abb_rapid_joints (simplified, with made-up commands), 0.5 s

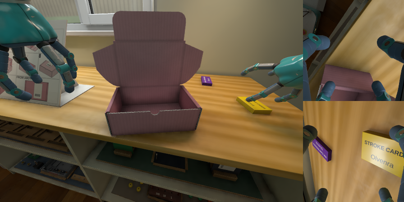R joints 36 77 -46 124 33 -60 -66, 506 -359 79, 70 -1 -71, -49 72 -50, 114, tips 0 -64 124, 64 0 124, 0 63 124, -64 0 123. L joints 74 61 -62 127 84 -93 -30, 389 209 137, 11 2 -99, 35 93 6, 80, tips 0 47 123, 47 0 123, 0 -47 123, -46 0 123. Torso joints 352. Base. Head 0 31. Camera 168 0 225, 86 0 -52, 0 -100 0
T_ROB_R: MoveAbsJ [36.0,77.1,-46.3,124.0,32.9,-59.7,-66.5], v10, fine, tool0;
T_ROB_R: g_MoveTo 114.0;
T_ROB_R: Set_thumb [0.0,-64.0,123.6];
T_ROB_R: Set_index [63.8,0.0,123.6];
T_ROB_R: Set_middle [0.0,63.4,123.6];
T_ROB_R: Set_ring [-63.9,0.0,123.1];
T_ROB_L: MoveAbsJ [74.4,61.2,-61.8,127.2,83.8,-93.1,-30.1], v10, fine, tool0;
T_ROB_L: g_MoveTo 80.0;
T_ROB_L: Set_thumb [0.0,46.8,123.2];
T_ROB_L: Set_index [46.5,0.0,123.1];
T_ROB_L: Set_middle [0.0,-46.6,123.0];
T_ROB_L: Set_ring [-46.4,0.0,123.3];
Set_torso [351.7];
Set_base [0.0,0.0,0.0];
Set_head [-0.1,31.0];

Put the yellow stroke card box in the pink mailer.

T_ROB_R: MoveAbsJ [34.2,71.1,-48.7,117.2,25.1,-56.3,-66.4], v100, fine, tool0;
T_ROB_R: g_MoveTo 100.7;
T_ROB_R: Set_thumb [0.0,-58.3,122.6];
T_ROB_R: Set_index [56.7,0.0,123.0];
T_ROB_R: Set_middle [0.0,56.4,123.0];
T_ROB_R: Set_ring [-57.3,0.0,123.1];
T_ROB_L: Set_thumb [0.0,47.1,123.3];
T_ROB_L: Set_index [46.9,0.0,123.1];
T_ROB_L: Set_middle [0.0,-46.9,123.0];
T_ROB_L: Set_ring [-47.2,0.0,123.3];
Set_base [-0.1,0.0,0.0];
Set_head [0.0,31.0];
